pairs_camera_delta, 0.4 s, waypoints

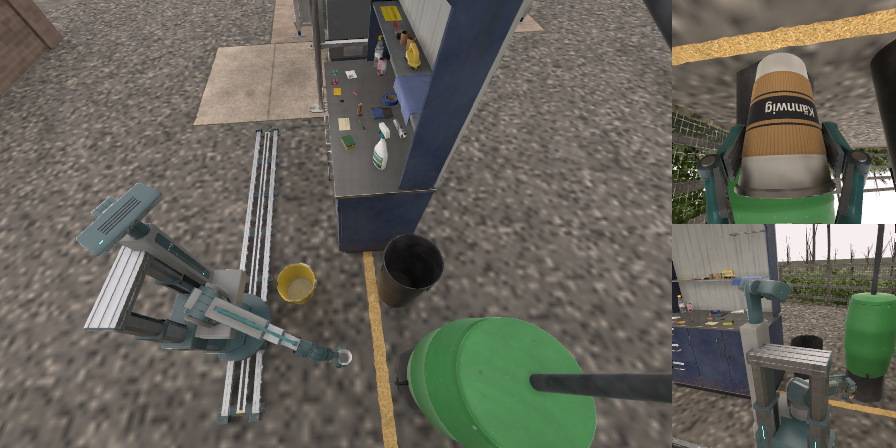R 48 766 1465, 70 41 58, 9 -86 50, 73. Base. Camera 2069, -2 -51 -86

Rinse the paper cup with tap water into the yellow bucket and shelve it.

position x=+0 y=-1 z=-1 rotation rx=+0.0 ry=+0.1 rz=+0.0 grip=-1 | base forward=-6 left=+88 turn_left=-3.7
